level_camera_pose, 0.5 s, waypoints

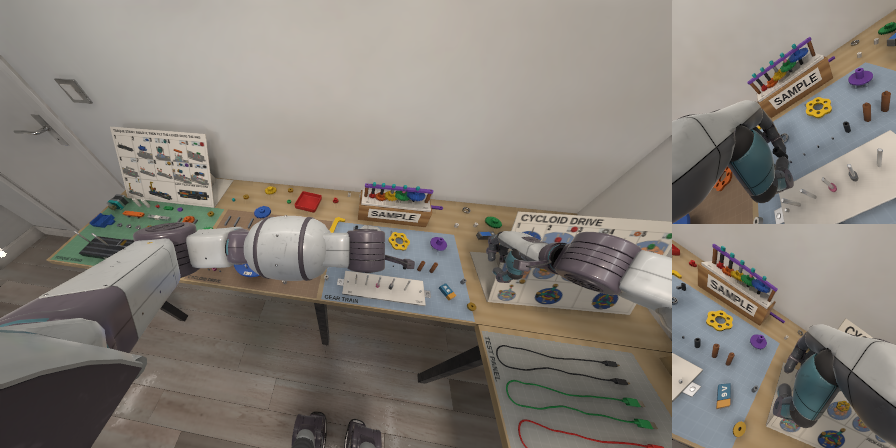R 445 560 316, 0 100 0, 15 0 99, 10, tips 24 37 133, 26 80 135, 9 54 93. L 101 613 379, 1 100 3, -14 3 -99, 1, tips 24 -41 133, 27 -68 135, 9 -56 79. Base. Head 9 50. Camera 710, 0 76 65, 100 0 0
R611640329500600500515500599010t500500500i500500500m500500500 L525653345501600503486503401001t500500500i500500500m500500500 B500500500 E500500

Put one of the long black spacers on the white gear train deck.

L555657328501600506485506401000t501493497i501506497
